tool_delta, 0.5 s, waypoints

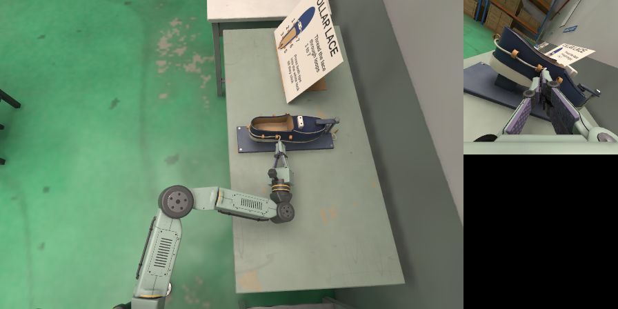R 184 921 382, 5 3 100, 85 -53 -3, 2. Base. Camera 1024, 0 93 36, 100 0 0

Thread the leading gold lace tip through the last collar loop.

R489491506505504550498
